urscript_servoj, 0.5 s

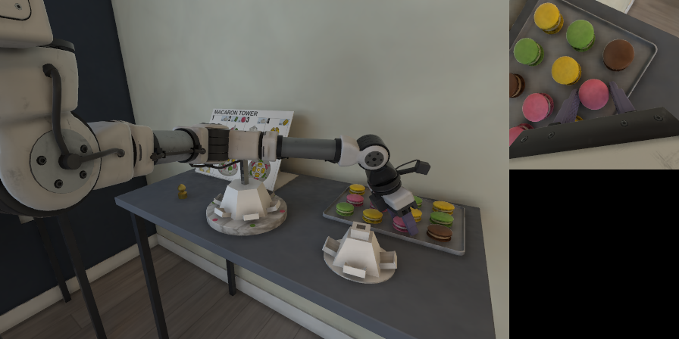R joints -8 79 93 84 110 58 -19, 768 -423 870, 25 -43 -87, -88 -48 -2, 54. Torso joints 682. Base. Camera 104 -311 1225, 87 38 -32, 39 -92 -5
servoj([-0.1357, 1.3868, 1.6211, 1.4644, 1.9263, 1.0104, -0.3243])
rq_move(131)
set_torso([0.682])
set_base([0.000, 0.000, 0.0000])

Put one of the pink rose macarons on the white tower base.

servoj([-0.1367, 1.3948, 1.6147, 1.4693, 1.9194, 1.0186, -0.3254])
rq_move(158)
